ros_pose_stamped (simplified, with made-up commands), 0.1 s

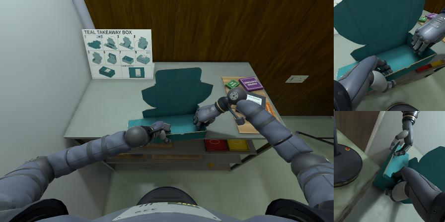R 462 -178 838, 0 0 -100, -13 99 0, 5, tips 15 38 123, 21 58 124, 4 58 124, -12 58 120, -28 58 109. L 397 -8 853, -12 -50 -86, -99 -2 15, 22, tips 15 -28 125, 21 -66 126, 4 -65 125, -12 -66 121, -27 -68 110. Base. Head 0 54. Camera 123 0 1438, 59 0 -81, 0 -100 0
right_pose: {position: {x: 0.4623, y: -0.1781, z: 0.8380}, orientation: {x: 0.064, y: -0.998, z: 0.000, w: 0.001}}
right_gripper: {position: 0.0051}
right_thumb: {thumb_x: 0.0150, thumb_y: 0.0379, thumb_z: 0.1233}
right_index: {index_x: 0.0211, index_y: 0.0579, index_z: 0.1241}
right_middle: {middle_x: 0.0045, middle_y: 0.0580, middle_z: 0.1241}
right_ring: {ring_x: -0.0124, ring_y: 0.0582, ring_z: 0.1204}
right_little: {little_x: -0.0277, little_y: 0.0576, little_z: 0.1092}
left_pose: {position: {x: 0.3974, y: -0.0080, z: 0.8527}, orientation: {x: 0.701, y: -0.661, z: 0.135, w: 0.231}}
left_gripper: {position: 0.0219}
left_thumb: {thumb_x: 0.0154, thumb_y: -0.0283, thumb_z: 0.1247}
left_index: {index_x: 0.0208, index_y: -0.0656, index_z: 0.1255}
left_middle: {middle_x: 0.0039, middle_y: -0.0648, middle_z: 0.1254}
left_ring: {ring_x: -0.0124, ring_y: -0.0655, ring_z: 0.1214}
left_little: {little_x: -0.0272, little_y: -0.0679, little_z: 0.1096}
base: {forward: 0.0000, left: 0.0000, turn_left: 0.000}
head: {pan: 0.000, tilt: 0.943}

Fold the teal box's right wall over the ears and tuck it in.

right_pose: {position: {x: 0.4623, y: -0.1782, z: 0.8382}, orientation: {x: 0.063, y: -0.998, z: 0.000, w: 0.001}}
right_gripper: {position: 0.0000}
right_thumb: {thumb_x: 0.0159, thumb_y: 0.0464, thumb_z: 0.1205}
right_index: {index_x: 0.0208, index_y: 0.0529, index_z: 0.1224}
right_middle: {middle_x: 0.0045, middle_y: 0.0547, middle_z: 0.1228}
right_ring: {ring_x: -0.0122, ring_y: 0.0577, ring_z: 0.1203}
right_little: {little_x: -0.0276, little_y: 0.0570, little_z: 0.1091}
left_pose: {position: {x: 0.3975, y: -0.0081, z: 0.8666}, orientation: {x: 0.701, y: -0.661, z: 0.135, w: 0.231}}
left_gripper: {position: 0.0342}
left_thumb: {thumb_x: 0.0154, thumb_y: -0.0222, thumb_z: 0.1247}
left_index: {index_x: 0.0208, index_y: -0.0716, index_z: 0.1256}
left_middle: {middle_x: 0.0039, middle_y: -0.0718, middle_z: 0.1254}
left_ring: {ring_x: -0.0124, ring_y: -0.0725, ring_z: 0.1214}
left_little: {little_x: -0.0272, little_y: -0.0739, little_z: 0.1096}
